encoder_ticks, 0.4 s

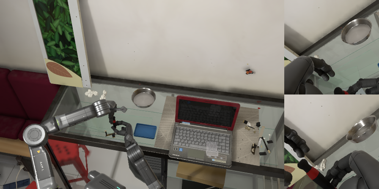R joints 36 -1 -40 93 4 -38 103, 565 147 82, 30 94 -14, 95 -31 0, 11, tips 15 32 124, 24 57 125, 6 57 125, -10 43 56, -22 42 51. L joints 123 31 -112 90 84 -71 67, 565 151 167, 0 0 -100, -99 -14 0, 63, tips 15 -9 124, 23 -87 125, 6 -87 125, -10 -40 66, -21 -39 60. Torso joints 372. Camera -336 -265 1422, 64 18 -75, 21 -98 -5
2461,2032,1593,3104,2093,1612,3221,11,15,32,124,24,57,125,6,57,125,-10,43,56,-22,42,51,3452,2406,778,3067,3006,1245,2807,63,15,-9,124,23,-87,125,6,-87,125,-10,-40,66,-21,-39,60,372

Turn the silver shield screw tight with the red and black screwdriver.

2461,2032,1593,3104,2093,1612,3221,0,16,40,122,23,54,124,6,53,124,-11,44,55,-22,42,51,3439,2409,773,3078,2990,1255,2822,41,15,-16,124,23,-78,125,6,-79,125,-10,-40,65,-21,-39,60,372
